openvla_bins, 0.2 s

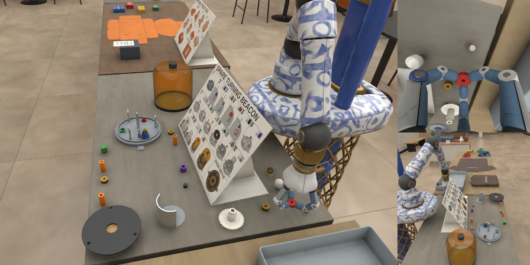R 267 208 871, -3 80 60, -11 60 -80, 23, tips 0 -20 132, 16 9 132, -17 9 132. Base. Camera 722, 4 -80 -60

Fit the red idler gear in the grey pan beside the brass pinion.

129 98 105 128 128 128 14 128 128 128 128 128 128 128 128 128 128 128 128
